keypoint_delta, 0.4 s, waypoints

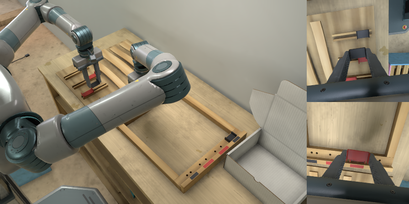R -78 905 903, 0 100 1, -77 0 -64, 59. L -329 905 1028, -1 100 0, -77 0 -64, 44. Base. Camera 1033, -3 72 70, 100 5 0

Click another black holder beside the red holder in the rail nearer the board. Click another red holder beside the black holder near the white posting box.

R641499400493501492509501504 L623499385511500506495500495 B500500500
